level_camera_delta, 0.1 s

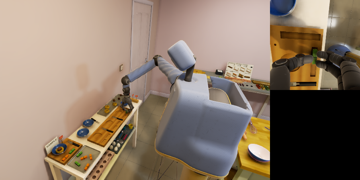R -43 947 1328, 6 100 -2, 92 -6 -39, 7, tips 0 -16 159, 15 14 160, -15 14 160. Base. Camera 994, 2 46 89, 100 -5 0

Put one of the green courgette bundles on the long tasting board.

R500503500500500500493t500504498i500498499m500498499
